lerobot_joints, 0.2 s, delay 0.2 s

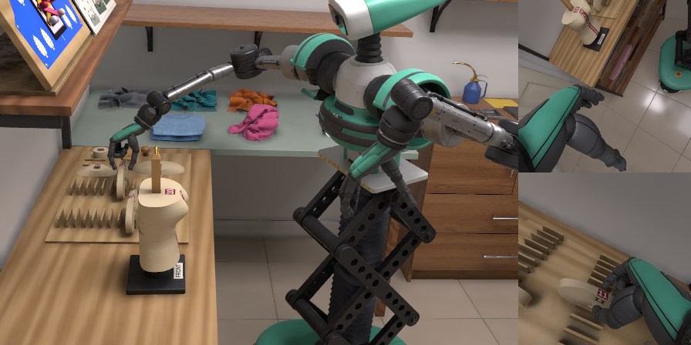R joints 68 71 -80 84 66 -36 51, 581 -425 95, 11 24 -96, 93 -37 1, 19, tips 15 23 124, 15 71 126, 7 43 74, -10 40 66, -22 39 60. L joints 70 97 -41 97 108 -102 -43, 338 494 362, -23 27 -93, -60 72 36, 96, tips 15 12 123, 21 -106 124, 4 -106 125, -13 -107 122, -28 -104 102. Torso joints 284. Base. Camera 1071 1352 910, -43 -80 -41, -89 45 6
{"right_j1.pos": 68.1, "right_j2.pos": 71.2, "right_j3.pos": -80.3, "right_j4.pos": 83.9, "right_j5.pos": 65.8, "right_j6.pos": -35.7, "right_j7.pos": 50.7, "right_grip.pos": 19, "right_thumb_x.pos": 15.3, "right_thumb_y.pos": 23.5, "right_thumb_z.pos": 124.3, "right_index_x.pos": 15.0, "right_index_y.pos": 70.8, "right_index_z.pos": 125.5, "right_middle_x.pos": 6.7, "right_middle_y.pos": 43.5, "right_middle_z.pos": 73.6, "right_ring_x.pos": -9.9, "right_ring_y.pos": 40.1, "right_ring_z.pos": 65.9, "right_little_x.pos": -21.5, "right_little_y.pos": 39.3, "right_little_z.pos": 59.6, "left_j1.pos": 69.6, "left_j2.pos": 96.8, "left_j3.pos": -41.4, "left_j4.pos": 97.4, "left_j5.pos": 108.5, "left_j6.pos": -101.6, "left_j7.pos": -43.4, "left_grip.pos": 100, "left_thumb_x.pos": 15.1, "left_thumb_y.pos": 12.0, "left_thumb_z.pos": 123.1, "left_index_x.pos": 21.1, "left_index_y.pos": -105.7, "left_index_z.pos": 124.2, "left_middle_x.pos": 4.0, "left_middle_y.pos": -106.2, "left_middle_z.pos": 125.3, "left_ring_x.pos": -12.5, "left_ring_y.pos": -106.9, "left_ring_z.pos": 121.6, "left_little_x.pos": -28.1, "left_little_y.pos": -104.4, "left_little_z.pos": 102.2, "t1.pos": 284.1, "forward.pos": 0.0, "left.pos": 0.0, "turn_left.pos": 0.0}

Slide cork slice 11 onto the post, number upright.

{"right_j1.pos": 68.1, "right_j2.pos": 71.3, "right_j3.pos": -80.3, "right_j4.pos": 83.9, "right_j5.pos": 65.7, "right_j6.pos": -35.7, "right_j7.pos": 50.8, "right_grip.pos": 11, "right_thumb_x.pos": 15.3, "right_thumb_y.pos": 28.4, "right_thumb_z.pos": 124.3, "right_index_x.pos": 15.0, "right_index_y.pos": 63.6, "right_index_z.pos": 125.6, "right_middle_x.pos": 6.7, "right_middle_y.pos": 43.5, "right_middle_z.pos": 73.2, "right_ring_x.pos": -10.0, "right_ring_y.pos": 40.1, "right_ring_z.pos": 66.0, "right_little_x.pos": -21.3, "right_little_y.pos": 39.3, "right_little_z.pos": 59.6, "left_j1.pos": 69.6, "left_j2.pos": 96.8, "left_j3.pos": -41.4, "left_j4.pos": 97.4, "left_j5.pos": 108.5, "left_j6.pos": -101.6, "left_j7.pos": -43.4, "left_grip.pos": 100, "left_thumb_x.pos": 15.1, "left_thumb_y.pos": 12.0, "left_thumb_z.pos": 123.1, "left_index_x.pos": 21.1, "left_index_y.pos": -105.7, "left_index_z.pos": 124.2, "left_middle_x.pos": 4.0, "left_middle_y.pos": -106.2, "left_middle_z.pos": 125.3, "left_ring_x.pos": -12.5, "left_ring_y.pos": -106.9, "left_ring_z.pos": 121.6, "left_little_x.pos": -28.1, "left_little_y.pos": -104.4, "left_little_z.pos": 102.2, "t1.pos": 284.1, "forward.pos": 0.0, "left.pos": -0.1, "turn_left.pos": 0.0}
